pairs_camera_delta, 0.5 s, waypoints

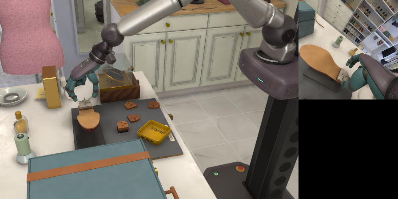R -227 -14 1081, -2 84 54, -96 14 -25, 51, tips 15 14 125, 24 80 125, 7 80 125, -10 40 66, -21 39 59. Camera 734, 2 -84 -54

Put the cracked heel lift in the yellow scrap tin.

position x=-1 y=+29 z=+18 rotation rx=-0.1 ry=-0.1 rz=+0.2 grip=+1 thumb thumb_x=+0 thumb_y=+0 thumb_z=+0 index index_x=+0 index_y=+0 index_z=+0 middle middle_x=+0 middle_y=+0 middle_z=+0 ring ring_x=+0 ring_y=+0 ring_z=+0 little little_x=+0 little_y=+0 little_z=+0
